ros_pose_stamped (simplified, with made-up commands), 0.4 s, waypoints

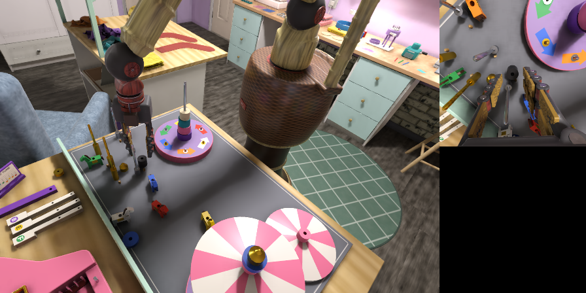R 663 238 82, -1 0 -100, -98 18 1, 42. Camera 638 780 618, -29 -66 -70, -95 29 12
pose: {position: {x: 0.6628, y: 0.2382, z: 0.0823}, orientation: {x: 0.642, y: -0.767, z: -0.002, w: 0.004}}
gripper: {position: 0.0420}

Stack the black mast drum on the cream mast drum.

pose: {position: {x: 0.6638, y: 0.2397, z: 0.0500}, orientation: {x: 0.644, y: -0.765, z: -0.002, w: 0.003}}
